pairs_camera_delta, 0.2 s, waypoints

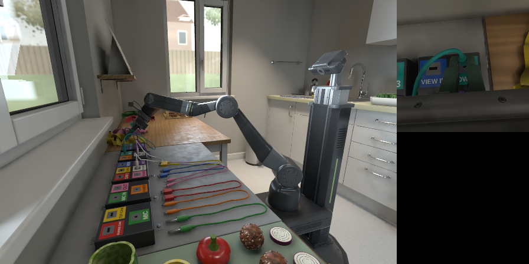R -365 23 1001, -63 78 0, -28 -23 93, 10. Base. Camera 1103, -2 -97 -25

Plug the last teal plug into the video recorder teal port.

position x=+0 y=+5 z=+2 grip=-9 | base forward=+0 left=+0 turn_left=+0.0
